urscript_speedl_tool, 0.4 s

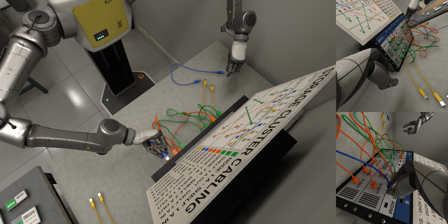R -25 719 114, 53 58 -62, 76 0 65, 2, tips 16 38 135, 17 62 136, 7 49 67, -11 47 60. L 299 748 525, -7 97 -24, 11 25 96, 11, tips 15 -31 134, 16 -70 135, 7 -47 80, -11 -43 71. Base. Camera 941, -1 93 38, 100 1 0

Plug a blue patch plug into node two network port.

speedl(in_tool([-0.007, -0.002, 0.009, -0.09, 0.09, 0.03]), a=5) # right
rq_move(255) # right
set_thumb([0.000, 0.000, 0.000]) # right
set_index([0.000, 0.000, 0.000]) # right
set_middle([0.000, 0.000, 0.000]) # right
set_ring([0.000, 0.000, 0.000]) # right
speedl(in_tool([0.000, 0.000, 0.000, 0.00, 0.00, 0.00]), a=5) # left
rq_move(226) # left
set_thumb([0.000, 0.000, 0.000]) # left
set_index([0.000, 0.000, 0.000]) # left
set_middle([0.000, 0.000, 0.000]) # left
set_ring([0.000, 0.000, 0.000]) # left
set_base([0.000, 0.000, 0.000])
